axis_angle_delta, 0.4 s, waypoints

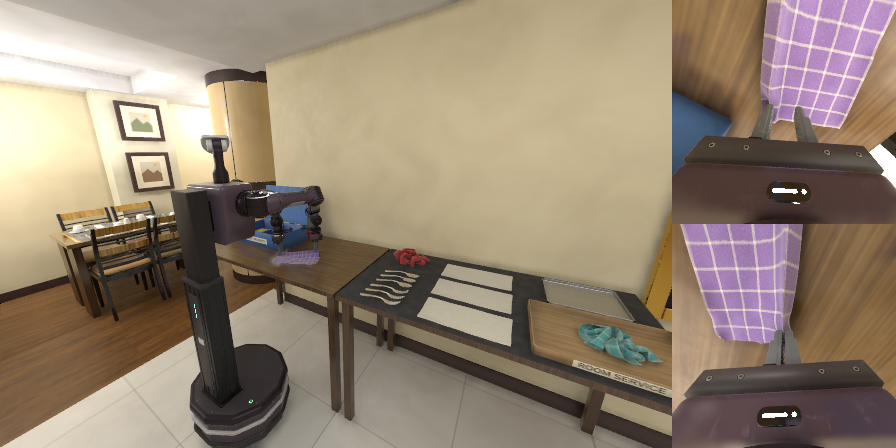R 570 -136 51, -3 5 -100, 89 46 0, 2. L 463 77 41, 2 -5 -100, -89 -46 0, 30. Base. Camera -658 -1126 656, 80 54 -26, 55 -83 -3

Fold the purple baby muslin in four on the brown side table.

right position: 0.0 0.0 0.0; rotation: -0.88 -0.45 0.12 0.1; gripper: 0.0
left position: 0.1 -0.1 0.1
base: 0.0 0.0 0.0
